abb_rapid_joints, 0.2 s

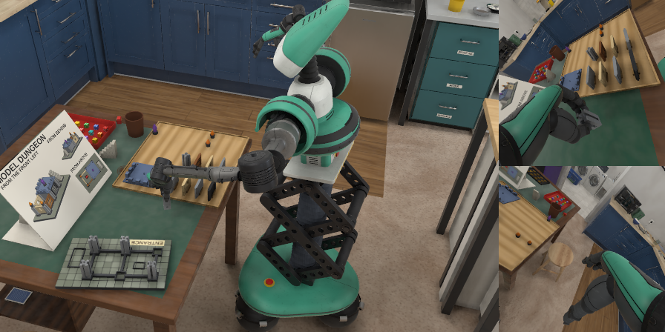R joints 7 59 49 139 85 -108 19, 335 -341 315, 1 0 -100, 98 20 1, 96, tips 15 -12 123, 21 106 124, 4 106 125, -13 107 122, -28 104 102. L joints 52 107 -62 110 132 -48 -66, 389 416 119, 1 0 -100, -62 79 -1, 18, tips 15 -29 124, 24 -62 125, 6 -63 125, -10 -43 55, -22 -42 51. Torso joints 217. Base. Camera -339 1459 1255, 30 -72 -62, -91 -41 4
T_ROB_R: MoveAbsJ [7.5,59.2,48.8,139.3,84.9,-108.3,18.8], vmax, fine, tool0;
T_ROB_R: g_MoveTo 96.0;
T_ROB_R: Set_thumb [15.0,-12.1,123.0];
T_ROB_R: Set_index [21.1,105.7,124.2];
T_ROB_R: Set_middle [4.0,106.3,125.3];
T_ROB_R: Set_ring [-12.5,106.7,121.6];
T_ROB_R: Set_little [-28.1,104.4,102.2];
T_ROB_L: MoveAbsJ [52.3,106.6,-62.1,110.1,131.6,-47.6,-66.0], vmax, fine, tool0;
T_ROB_L: g_MoveTo 18.4;
T_ROB_L: Set_thumb [15.3,-29.1,124.1];
T_ROB_L: Set_index [23.6,-62.3,125.1];
T_ROB_L: Set_middle [6.2,-62.7,125.3];
T_ROB_L: Set_ring [-10.3,-43.2,55.5];
T_ROB_L: Set_little [-21.9,-41.9,50.8];
Set_torso [217.5];
Set_base [0.0,0.0,0.0];

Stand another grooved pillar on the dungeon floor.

T_ROB_R: MoveAbsJ [7.5,59.2,48.8,139.3,84.8,-108.2,18.8], vmax, fine, tool0;
T_ROB_R: Set_thumb [14.9,-12.0,123.1];
T_ROB_R: Set_index [21.1,105.6,124.3];
T_ROB_R: Set_ring [-12.6,106.7,121.6];
T_ROB_L: MoveAbsJ [54.1,106.8,-66.2,101.1,137.7,-55.5,-80.4], vmax, fine, tool0;
T_ROB_L: g_MoveTo 3.9;
T_ROB_L: Set_thumb [16.3,-45.1,119.1];
T_ROB_L: Set_index [22.5,-55.0,123.0];
T_ROB_L: Set_middle [5.5,-54.2,121.9];
T_ROB_L: Set_ring [-10.5,-43.6,55.3];
T_ROB_L: Set_little [-21.5,-41.8,50.7];
